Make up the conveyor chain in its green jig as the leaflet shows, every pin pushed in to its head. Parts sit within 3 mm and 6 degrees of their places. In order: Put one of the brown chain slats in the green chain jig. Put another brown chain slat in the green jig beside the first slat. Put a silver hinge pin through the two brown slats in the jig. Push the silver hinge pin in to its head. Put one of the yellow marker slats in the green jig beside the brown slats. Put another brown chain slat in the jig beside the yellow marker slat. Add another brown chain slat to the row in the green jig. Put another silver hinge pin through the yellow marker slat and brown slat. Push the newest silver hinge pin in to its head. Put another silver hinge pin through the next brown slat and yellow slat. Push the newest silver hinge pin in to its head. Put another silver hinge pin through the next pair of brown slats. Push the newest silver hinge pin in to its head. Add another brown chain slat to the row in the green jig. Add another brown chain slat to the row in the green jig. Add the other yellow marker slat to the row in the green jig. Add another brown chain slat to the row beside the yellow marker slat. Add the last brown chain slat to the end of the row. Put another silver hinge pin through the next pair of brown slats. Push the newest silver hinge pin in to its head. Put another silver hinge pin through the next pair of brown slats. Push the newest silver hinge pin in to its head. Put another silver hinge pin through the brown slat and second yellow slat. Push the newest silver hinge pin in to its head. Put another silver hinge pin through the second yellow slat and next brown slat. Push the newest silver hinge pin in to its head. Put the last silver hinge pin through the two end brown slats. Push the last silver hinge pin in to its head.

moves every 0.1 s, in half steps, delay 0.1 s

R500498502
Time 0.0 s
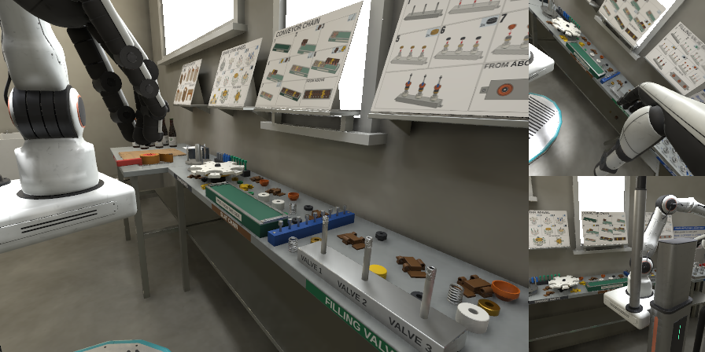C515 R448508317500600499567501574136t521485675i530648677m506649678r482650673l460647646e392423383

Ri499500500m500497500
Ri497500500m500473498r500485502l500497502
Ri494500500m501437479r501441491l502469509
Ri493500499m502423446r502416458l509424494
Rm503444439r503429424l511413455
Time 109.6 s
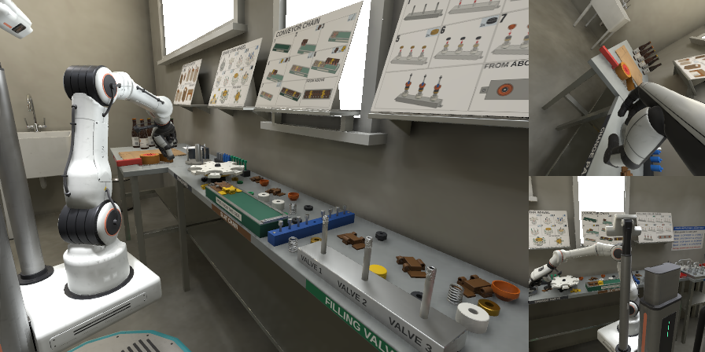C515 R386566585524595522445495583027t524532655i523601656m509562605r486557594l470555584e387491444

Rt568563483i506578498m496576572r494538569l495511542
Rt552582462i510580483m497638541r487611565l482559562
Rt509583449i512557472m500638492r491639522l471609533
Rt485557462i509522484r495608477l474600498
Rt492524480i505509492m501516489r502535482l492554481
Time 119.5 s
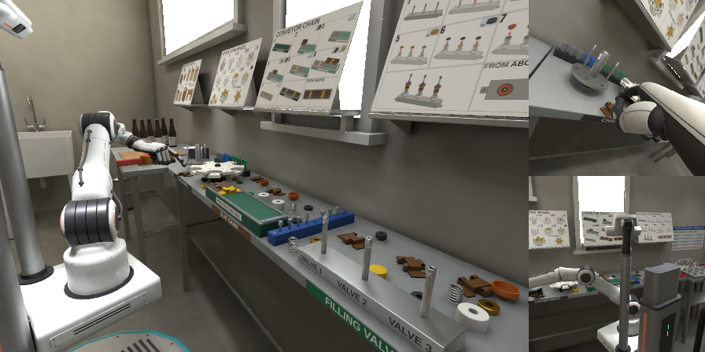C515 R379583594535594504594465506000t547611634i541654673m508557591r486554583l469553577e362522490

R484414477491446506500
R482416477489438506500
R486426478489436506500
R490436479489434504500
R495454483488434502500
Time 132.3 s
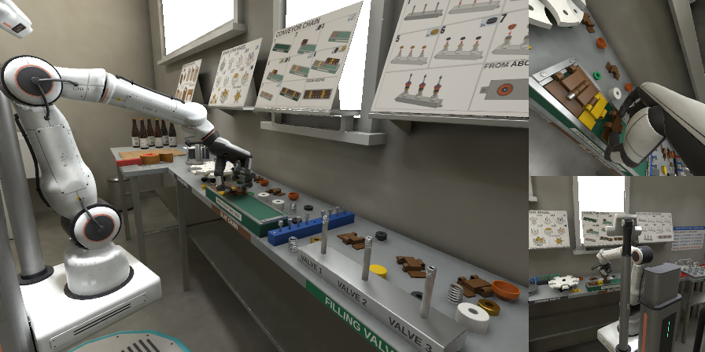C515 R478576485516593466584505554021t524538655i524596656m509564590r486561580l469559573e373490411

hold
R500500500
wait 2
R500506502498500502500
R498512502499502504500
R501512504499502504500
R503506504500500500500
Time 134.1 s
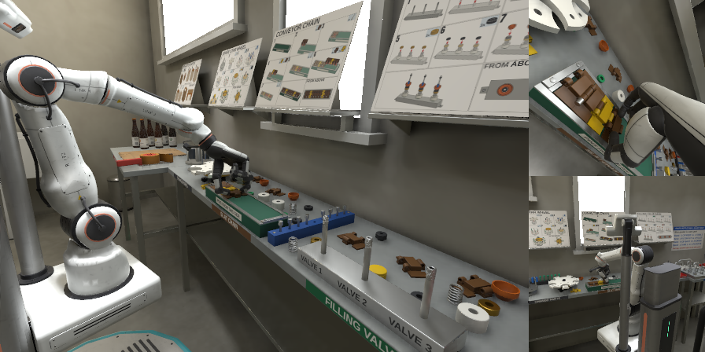C515 R476579489518593468584502554021t524537655i524596656m509564590r486561580l469559573e374490411

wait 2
Rt500504499
hold
Rt500503499i500497499
R500502500t500501500i500499500
Rt500499500i500501500
Rt500499500
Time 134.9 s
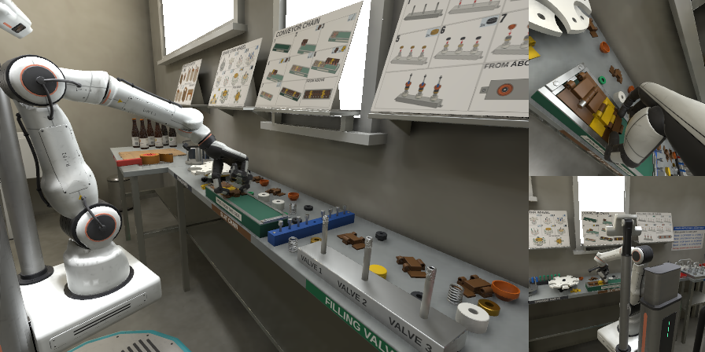C515 R475579490518593468584502554023t524536655i524597656m509564590r486561580l469559573e375490411

Rt500498500i500502500
Rt500497500i500503500
R502498498t500497500i500504500
R502494498i499504501
R500488500
R500480500i500500501m500499507r500499502l501497503
R500476500i500499500m500499508r500497509l501497505
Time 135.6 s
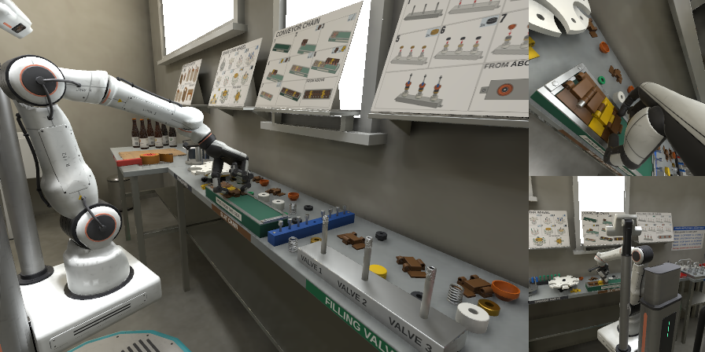C515 R475578490518593468584502554028t524533655i523601656m509564590r486561580l469559573e375490411

R500482500m500500509r500498506l501498508
Rm500500508r500499504l501499507
Rm500499507r500500503
hold
R500496500r500500503l500500503
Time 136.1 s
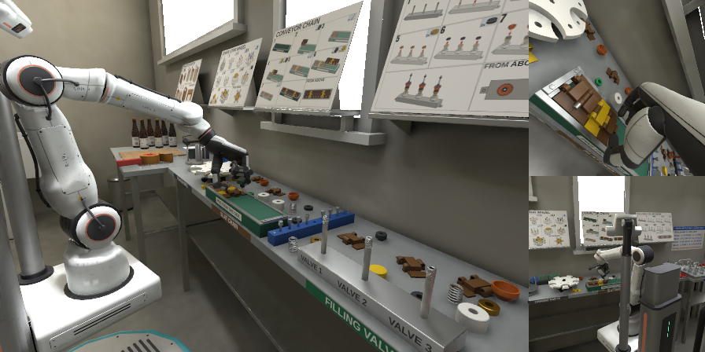C515 R475575490518593468584502554027t524533655i523601656m509562603r486558588l470556582e374490410

R501484506m500500501r500500503
R500468514502498502500r500500503
R500458536505494505500r500500503
R498454557510490508500r500499502
R496458568512486508500
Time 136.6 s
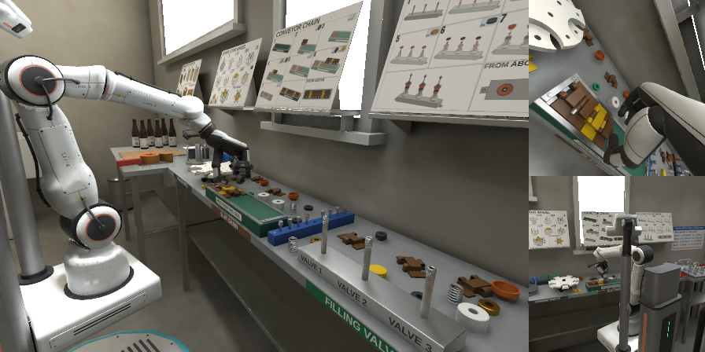C515 R475569494517594470583503555027t524533655i523601656m509562605r486558592l469556585e375490411

R492462567516484509500
R490470559516484507500
R494478546513486506500
R495486531509490506500
R498490521507494505500
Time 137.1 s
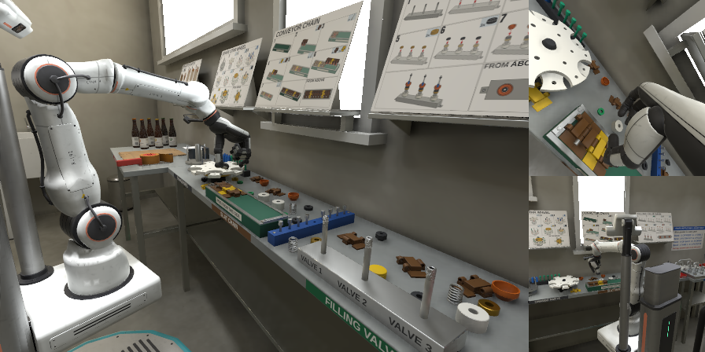C515 R473560511514597482575502566027t524533655i523601656m509562605r486557594l469556585e379489415

hold
R498498502
hold
R500500498502500500500
hold
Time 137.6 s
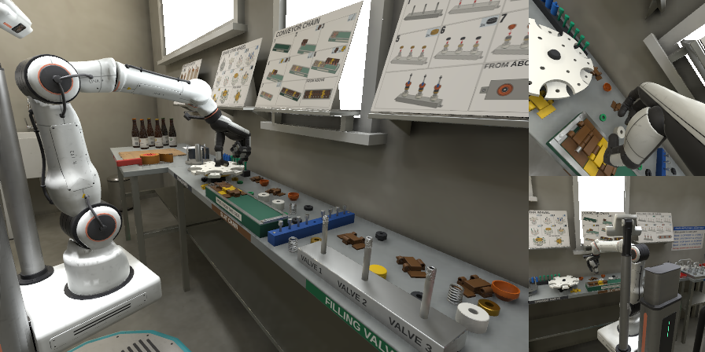C515 R472559514512598485573501568027t524533655i523601656m509562605r486557594l469556585e379489416

hold
Ri500501500
Rt518509503i500511504m499500508r500500502
Rt552535499i501543511m497515545r499500524l501499509
Rt568563483i504576500m496576572r494538569l495511543
Rt552582462i512585478m497638541r489611565l482560562
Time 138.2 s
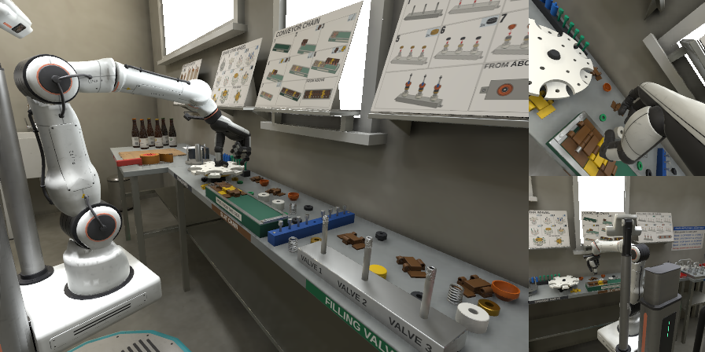C515 R473559514512598486573501568025t545542659i523616663m508562620r486556600l470555587e379489416

Rt509583449i511552477m500638492r490639522l470608532
Rt485557461i510519486r495609477l478605493
Rt490524481i505508492m501518486r500537481l491547485
Rt493502502i504500500m500486511r501504497l498511491
Rt493487517i503488512m500421531r502467520l499490507
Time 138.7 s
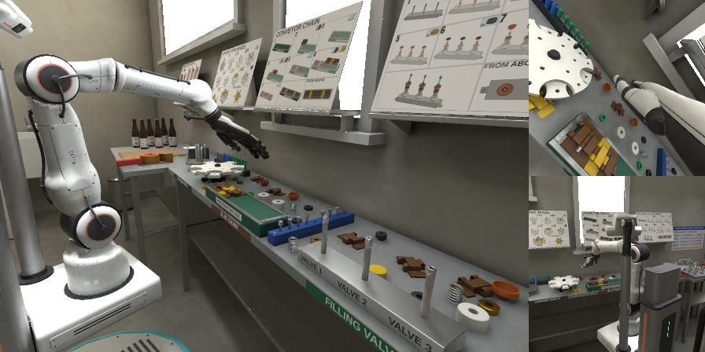C515 R473559514512598486573501568039t585645604i537698644m506714649r475699645l442667629e379489416

Rt481479525i503466527m501362493r506394514l511440516
Rt470473522i502462526m502367435r510362459l525393484
Rt471479512m503426414r508398421l525404444
Rt481488504i500486506m501484444r504462428l520455433
R500498500t492495502l508495461
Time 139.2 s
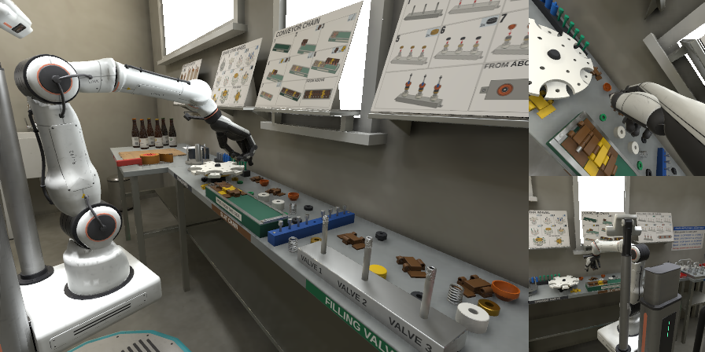C515 R472559514512598485573501568000t555617633i541661671m508556610r485555619l463558618e379489416

Rt498497502m500501495r500500493l500499491
R500500502r500501493l500500496
R507510515502498502500t500498500r500502496
R516522534505494505500t500499499m500500499r500500497
R529540560507490507500t499500499r500500499
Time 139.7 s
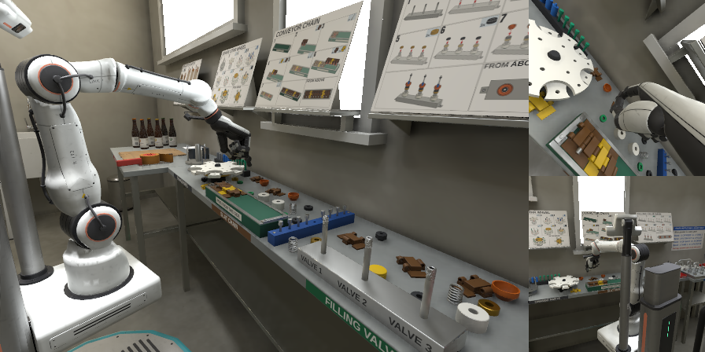C515 R473560515512598486573501569000t548611635i541656672m508557591r486553584l469553578e380489417

R537550581510488508500r500500499
R541560592512488510500t499500500
R543558592514488510500
R537552581514488510500
R530540564511490506500
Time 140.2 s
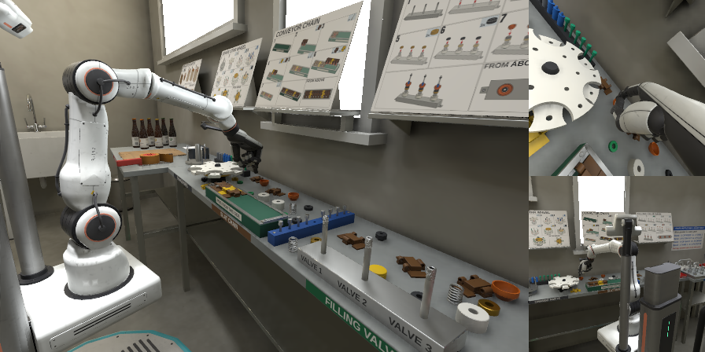C515 R482574537504600494565502576000t547611634i541656672m508557591r486553584l469553578e395490435

R522526545509494505500
R513516528507496503500
R506504513
hold
hold
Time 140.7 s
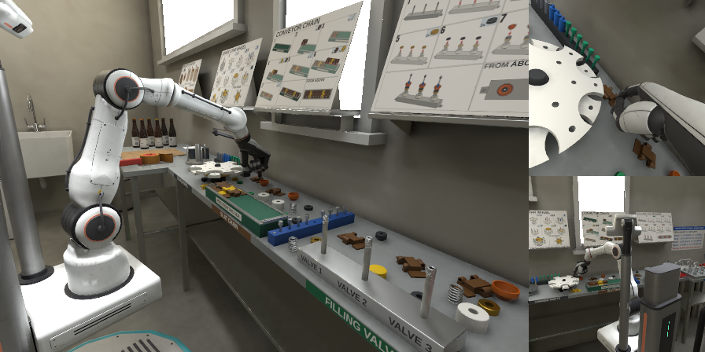C515 R487581549499600499560501580000t547611634i541656672m508557591r486553584l469553578e404493445

hold
R500498498502500500500
hold
R499506496
R499520496
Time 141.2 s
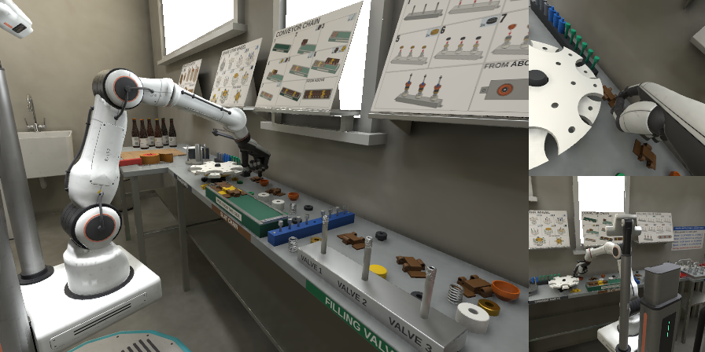C515 R487581549500600500560500580000t547611634i541656672m508557591r486553584l469553578e404493444

R499526496
R500522498
R498514498
hold
hold
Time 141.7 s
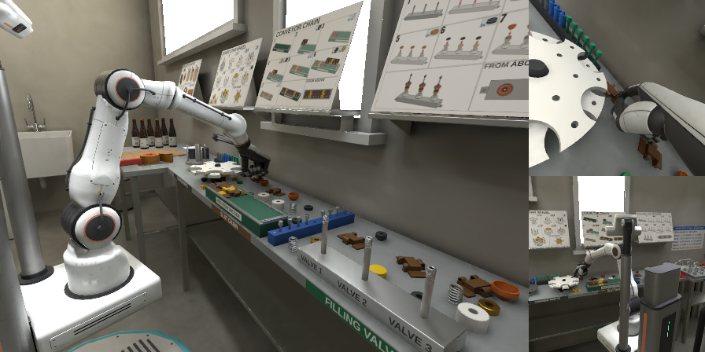C515 R487587549500600500560500580000t547611634i541656672m508557591r486553584l469553578e405493445

R500500498
hold
R502500500
R507502503
R514502508
R523502512
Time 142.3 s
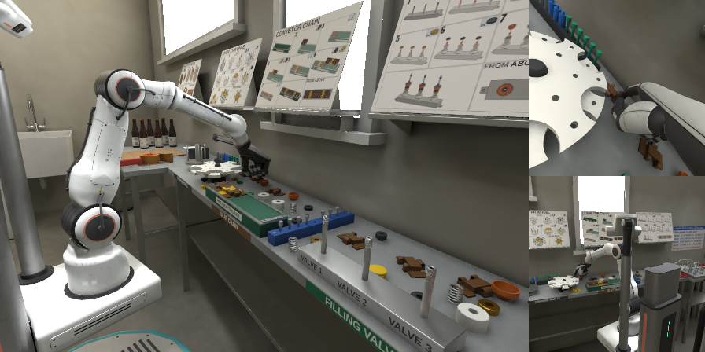C515 R487587549500600500560500580000t547611634i541656672m508557591r486553584l469553578e405493445

R525502514i500500501
R525502514
R518502509i500499501
R509502503i500499500
Ri500501500
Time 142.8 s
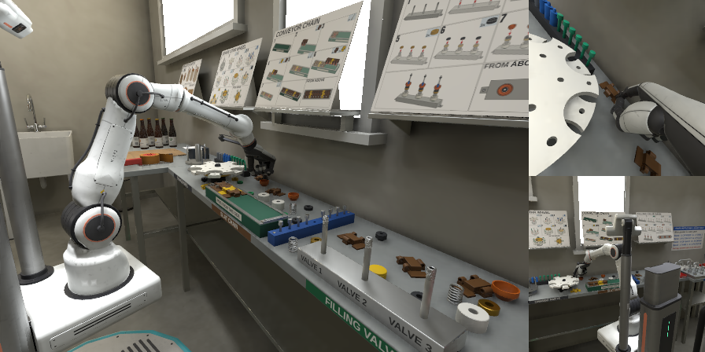C515 R493587553500600501560499580000t547611634i541657673m508557591r486553584l469553578e409495449

Ri499500500
hold
Ri499498500
R499490496i500499500
R499474496i499498500
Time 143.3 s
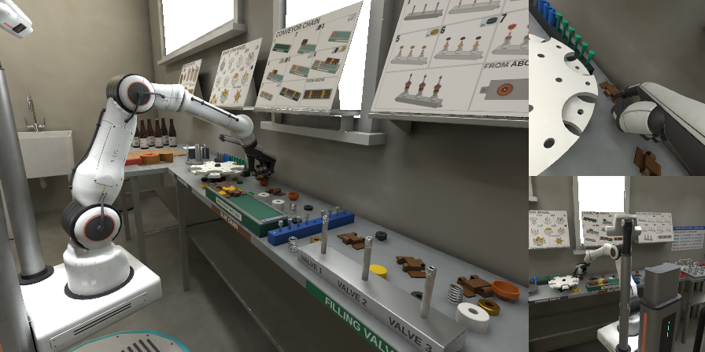C515 R493587553500600501560499580000t547611634i541657672m508557591r486553584l469553578e409495449

R495456497500506500500
R487446496500514502500
R475444494503524504500
R462446493505534505500
R454452490507542507500
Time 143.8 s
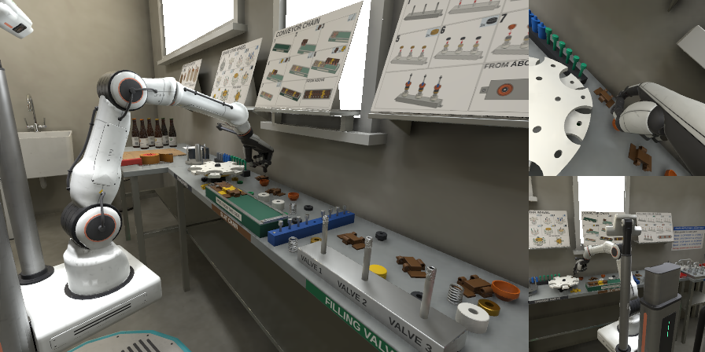C515 R490575552498600503570499571000t547611634i540655672m508557591r486553584l469553578e405493446

R452462490507546507500
R449470489507548507500
R445472489507548505500
R443472488509552505500
R439474489509554505500
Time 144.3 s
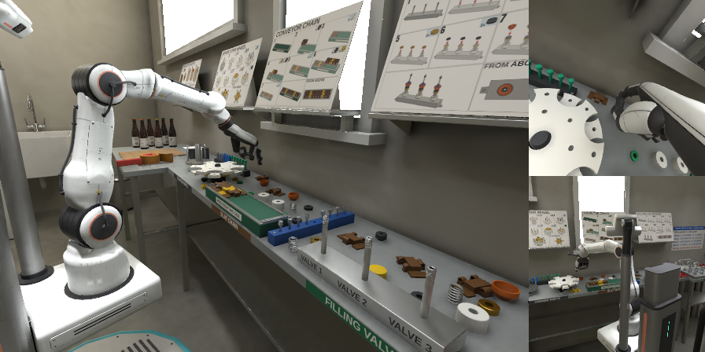C515 R476565550496599513594499534000t547611634i540655672m508557591r486553584l469553578e395490439

R437476489511554504500
R441478488511552502500
R447482489508546501500
R456486492504536501500
R466492494502528502500
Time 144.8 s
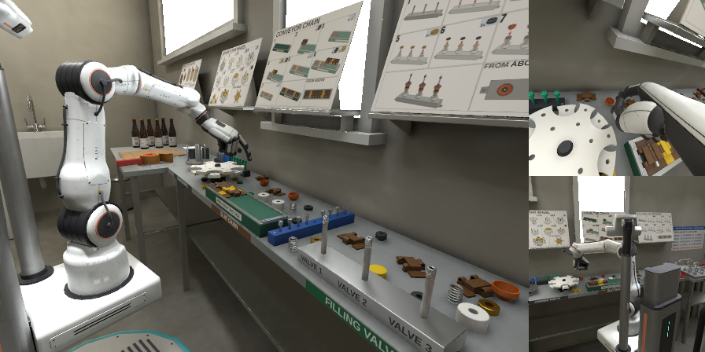C515 R461559548504597525599499487000t547611634i540655672m508557591r486553584l469553578e390489434

R479494496502518502500
R487498498500510502500
hold
hold
hold
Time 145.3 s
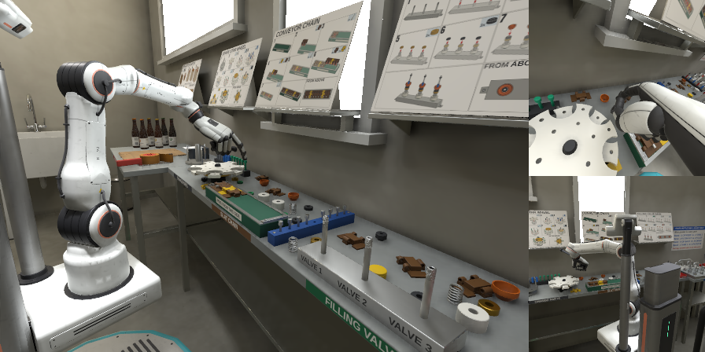C515 R457558548507596526597500475000t547611634i540655672m508557591r486553584l469553578e389489436

hold
Rt500497505i499500501
Rt498476524i494499502m500501503r500501501
Rt491442542i489496504m501502507r500501502l500501501
Rt483401539i488493504m501503512r500502507l501501504
Rt480401519i489494503m501503510r500501506
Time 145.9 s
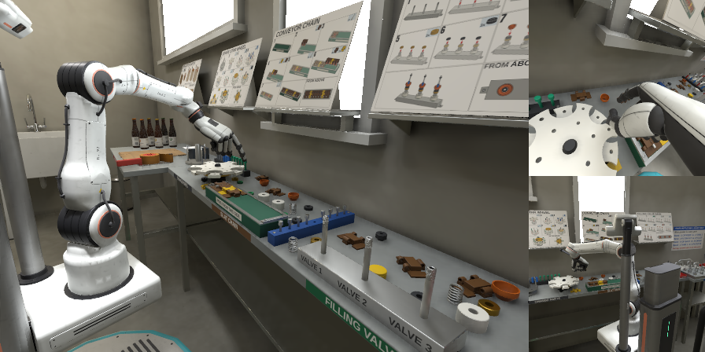C515 R457558548506596526597500475011t542574668i532654675m508558596r486554585l469553578e389489436

Rt484435501i492496501m500502507
Rt490466494m500502504r500501502l501501502
Rr500501502
Rt498496499i499499500r500502503l501501503
Rt499509501i499494502l500501502
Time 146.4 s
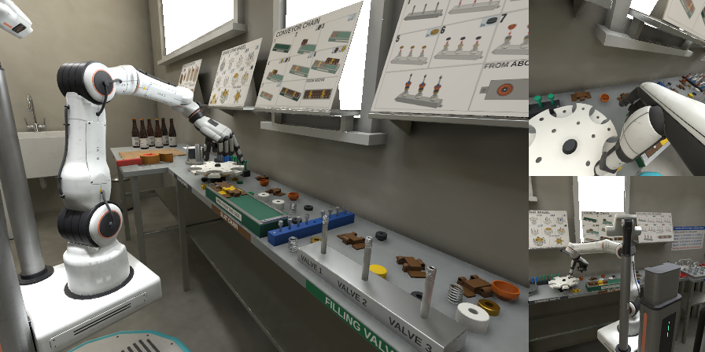C515 R457558548506596526597500475098t522486676i522649676m509562606r486556592l470555583e389489436

Rt500515501i500489502
Rt500513500i500485501
Rt500509499i500488500
Rt500510500i500490500
Rt500514500i500489500
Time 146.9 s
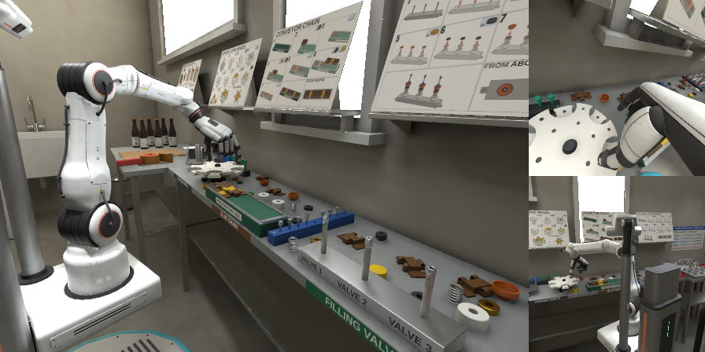C515 R457558548506596526597500475072t522503676i522631678m509562606r486557593l469555585e389489436

Rt500515500i500488500
Rt500511500i500490500
Rt500509496i500489495
Rt500509489i500488489
Rt501509483i501488482
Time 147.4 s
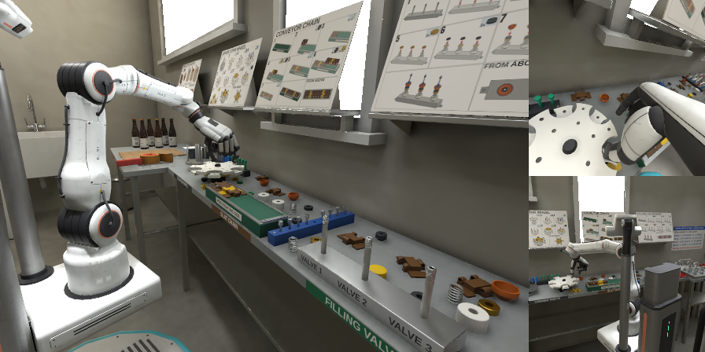C515 R457558548506596526597500475044t522522675i522612676m509562606r486557593l469555585e389489436

Ri501492486
Rt501503491i501497491
Rt500504494i501497495
Rt500502497i500499497
Rt501501498
